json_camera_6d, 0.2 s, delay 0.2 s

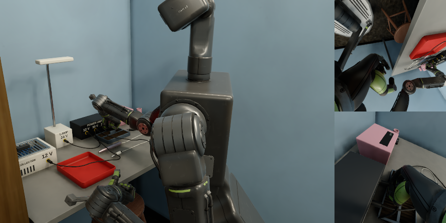R -321 103 1494, -31 85 43, 69 -11 72, 0, tips 15 41 105, 19 55 107, 7 45 63, -10 43 56, -22 42 51. L -157 224 930, 7 -51 86, -13 -86 -50, 14, tips 17 -27 106, 17 -67 107, 7 -44 74, -10 -41 66, -22 -39 59. Base. Camera 624, 2 -94 -33
{"right": {"position": [-0.321, 0.103, 1.494], "rotation": [-0.657, -0.521, 0.544, 0.685, -0.113, 0.719], "gripper": 0.000, "thumb": [0.015, 0.041, 0.105], "index": [0.019, 0.055, 0.107], "middle": [0.007, 0.045, 0.063], "ring": [-0.010, 0.043, 0.056], "little": [-0.022, 0.042, 0.051]}, "left": {"position": [-0.157, 0.224, 0.930], "rotation": [-0.989, 0.074, 0.125, -0.127, -0.858, -0.498], "gripper": 0.014, "thumb": [0.017, -0.027, 0.106], "index": [0.017, -0.067, 0.107], "middle": [0.007, -0.044, 0.074], "ring": [-0.010, -0.041, 0.066], "little": [-0.022, -0.039, 0.059]}, "base": [0.000, 0.000, 0.000]}

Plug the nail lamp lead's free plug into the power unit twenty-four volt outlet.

{"right": {"position": [-0.333, 0.097, 1.499], "rotation": [-0.661, -0.530, 0.531, 0.678, -0.119, 0.725], "gripper": 0.000, "thumb": [0.022, 0.068, 0.081], "index": [0.026, 0.024, 0.082], "middle": [0.007, 0.045, 0.063], "ring": [-0.011, 0.043, 0.056], "little": [-0.021, 0.042, 0.051]}, "left": {"position": [-0.158, 0.224, 0.931], "rotation": [-0.989, 0.076, 0.125, -0.129, -0.859, -0.496], "gripper": 0.014, "thumb": [0.017, -0.026, 0.106], "index": [0.017, -0.068, 0.107], "middle": [0.007, -0.044, 0.073], "ring": [-0.010, -0.041, 0.065], "little": [-0.021, -0.039, 0.059]}, "base": [0.000, 0.000, 0.000]}
